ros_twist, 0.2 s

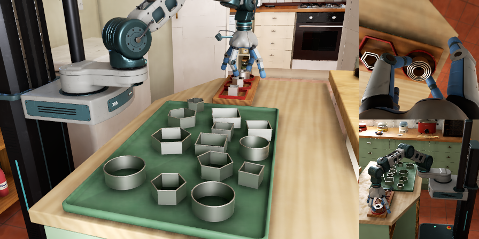R 517 418 57, 0 0 -100, 51 86 0, 54, tips 0 -36 157, 97 0 156, 0 37 157, -98 0 156. Base. Camera 673 -891 383, -29 88 -38, 95 30 -3

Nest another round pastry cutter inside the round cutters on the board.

twist: {linear: {x: 0.001, y: -0.001, z: -0.004}, angular: {x: 0.00, y: 0.00, z: 0.00}}
gripper: {position: 0.055}
thumb: {thumb_x: 0.000, thumb_y: -0.040, thumb_z: 0.010}
index: {index_x: 0.000, index_y: 0.000, index_z: 0.000}
middle: {middle_x: 0.000, middle_y: 0.067, middle_z: 0.020}
ring: {ring_x: 0.000, ring_y: 0.000, ring_z: 0.000}
cmd_vel: {linear: {x: 0.000, y: 0.000}, angular: {z: 0.00}}
